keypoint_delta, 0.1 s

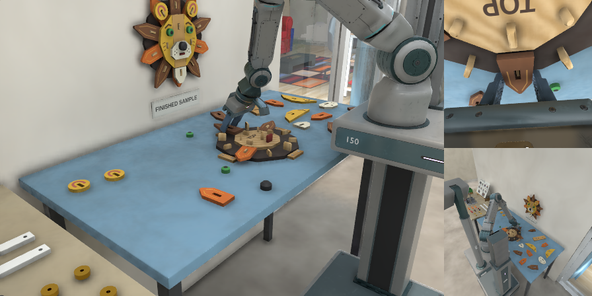R 19 445 1231, -38 87 32, -65 0 -76, 45. Base. Camera 1302, 0 39 92, 100 1 0

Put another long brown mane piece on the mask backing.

R500506500493500492506500508 B500500500
